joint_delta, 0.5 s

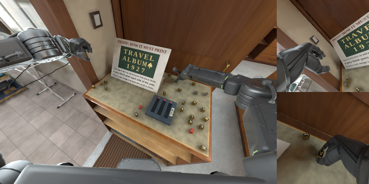R joints 86 38 -109 66 58 -45 90, 698 -281 35, 15 22 -96, 82 -57 -1, 17, tips 13 19 104, 13 60 105, 5 37 62, -8 34 56, -18 33 50. L joints 131 70 -117 126 49 -58 70, 544 262 316, 47 -1 -88, -88 0 -47, 31, tips 13 -18 104, 18 -61 105, 3 -61 105, -10 -62 102, -23 -64 92. Torso joints 734. Base. Camera 131 4 540, 64 3 -76, 5 -100 0

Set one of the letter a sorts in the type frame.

R500500500500500500500494t500501500i500494500m500500500r500500501l501500500 L500500500500500500500501t500500500i500499500m500501500r500500500l500500500 B500500500
